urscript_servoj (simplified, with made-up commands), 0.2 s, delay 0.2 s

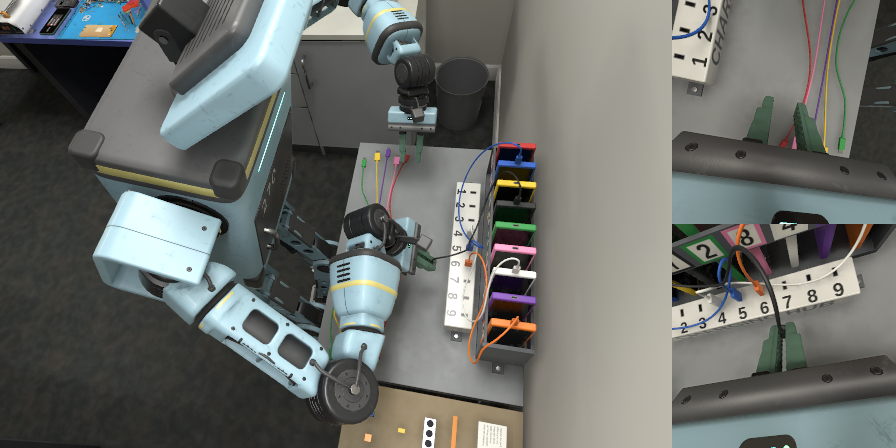R joints 74 27 -93 123 23 -92 96, 404 -59 96, 58 4 -81, 0 -100 -4, 6. L joints 61 71 -73 125 87 -54 -44, 328 220 99, 1 -52 -85, -100 -1 -1, 26. Torso joints 492. Base. Camera 425 -454 1025, -23 44 -87, 97 20 -16
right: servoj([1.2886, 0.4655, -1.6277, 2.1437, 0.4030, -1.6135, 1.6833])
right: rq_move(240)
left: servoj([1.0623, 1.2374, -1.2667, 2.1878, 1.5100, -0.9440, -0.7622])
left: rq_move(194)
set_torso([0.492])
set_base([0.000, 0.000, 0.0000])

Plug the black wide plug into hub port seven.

right: servoj([1.2943, 0.4557, -1.6173, 1.9714, 0.4188, -1.5009, 1.5843])
right: rq_move(255)
left: servoj([1.0631, 1.3457, -1.2777, 2.2554, 1.3978, -1.0573, -0.7228])
